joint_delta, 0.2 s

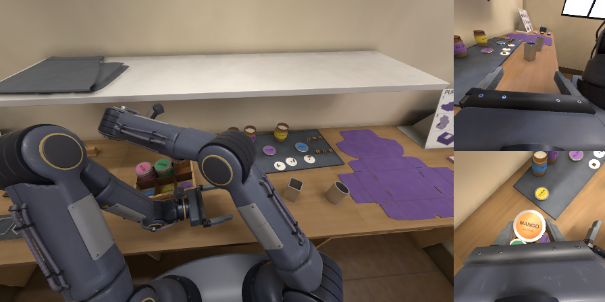R joints -50 62 6 48 -54 95 102, 522 126 200, 43 -43 -79, -71 -71 0, 66. L joints -10 37 -9 140 100 67 2, 318 -35 104, 15 -98 -14, -99 -15 0, 110. Torso joints 420. Base. Head -8 46. Camera 52 -9 635, 68 -9 -73, -13 -99 0

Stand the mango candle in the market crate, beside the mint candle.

R505504497529500476522491 B500500500 E501500
